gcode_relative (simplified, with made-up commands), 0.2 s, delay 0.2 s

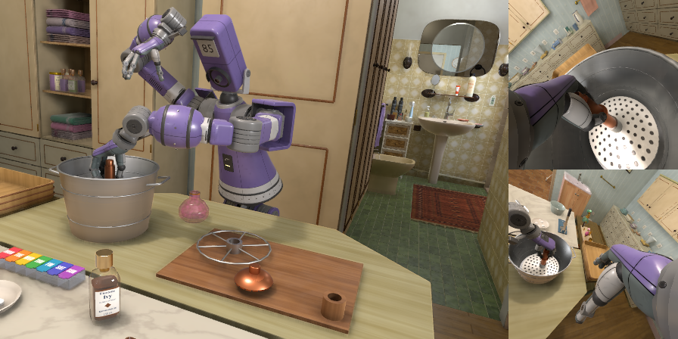R 343 -135 444, 0 0 -100, 97 -25 0, 96, tips 15 -12 123, 21 106 124, 4 106 125, -13 107 122. L 563 10 149, 2 -2 -100, -29 96 -3, 16, tips 29 -34 122, 19 -68 125, 4 -61 123, -12 -62 122. Base. Camera 1160 1014 505, -76 -60 -25, -63 77 9

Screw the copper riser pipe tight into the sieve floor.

T2 G91 G1 X0.0 Y0.0 Z0.0 A0.0 B0.0 C0.0 S3.1
